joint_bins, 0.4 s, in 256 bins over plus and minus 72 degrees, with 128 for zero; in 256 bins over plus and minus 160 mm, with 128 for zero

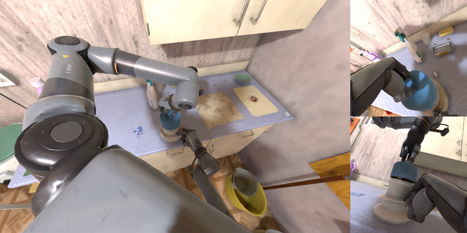R joints -3 15 -55 91 -20 15 46, 392 166 61, 21 81 -55, 53 38 76, 0, tips 24 44 81, 24 48 124, 6 44 75, -13 40 67. L joints 71 75 -75 126 -115 108 -39, 408 236 191, 0 0 -100, -25 -97 0, 14, tips 16 -30 123, 25 -61 124, 6 -60 124, -13 -42 57. Torso joints 784. Base. Head 30 54. Camera 112 36 649, 51 29 -81, 50 -87 0

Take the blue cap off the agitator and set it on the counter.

128 128 128 128 128 128 128 0 128 128 128 128 127 128 128 128 128 128 128 128 128 128 128 128 129 128 128 1 128 128 128 128 128 128 128 128 128 128 128 128 128 128 128 128 128 128
